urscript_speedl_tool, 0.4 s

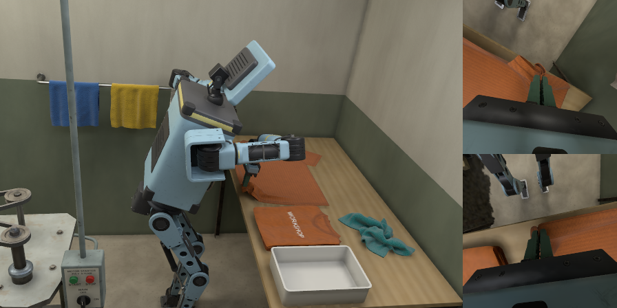R 185 1103 1759, -15 99 -2, -17 0 99, 4. L 87 1045 2163, -4 100 -3, -44 1 90, 4. Base. Camera 1981, 5 47 88, 99 -11 0

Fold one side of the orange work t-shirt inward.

speedl(in_tool([-0.055, -0.002, -0.027, -0.01, 0.16, 0.00]), a=5) # right
rq_move(250) # right
speedl(in_tool([-0.119, -0.044, -0.056, -0.04, 0.12, 0.32]), a=5) # left
rq_move(248) # left
set_base([0.000, 0.000, 0.000])
